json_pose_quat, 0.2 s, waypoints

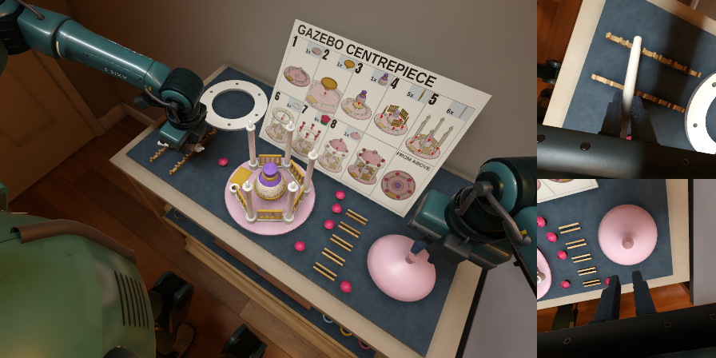R 441 -335 179, 1 0 -100, 1 -100 0, 17. L 419 210 79, -1 29 -96, 99 16 4, 13. Base. Camera 168 -213 647, 43 30 -85, 57 -82 0
{"right": {"position": [0.441, -0.335, 0.179], "rotation": [0.001, -1.000, -0.005, -0.004], "gripper": 0.017}, "left": {"position": [0.419, 0.210, 0.079], "rotation": [0.096, -0.640, -0.755, -0.108], "gripper": 0.013}, "base": [0.000, 0.000, 0.000]}

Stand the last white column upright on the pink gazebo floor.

{"left": {"position": [0.412, 0.186, 0.099], "rotation": [0.007, -0.613, -0.789, -0.040], "gripper": 0.008}}
